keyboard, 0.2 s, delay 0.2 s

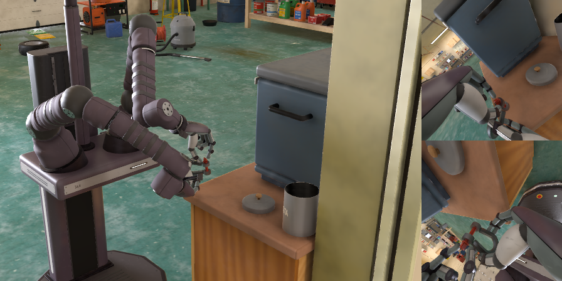R -57 815 1729, 18 -20 96, 16 97 17, 49, tips 16 9 140, 24 72 141, 7 73 140, -9 36 58, -23 36 52. L -21 766 1718, 19 97 16, -80 25 -55, 7, tips 15 -25 139, 15 -59 140, 7 -35 80, -8 -32 70, -22 -32 63. Camera 912, 0 38 93, 100 0 0

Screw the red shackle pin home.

R> x15 thumb -2 0 0 L> e2 j1 x7 thumb 0 -3 0 index 0 4 0
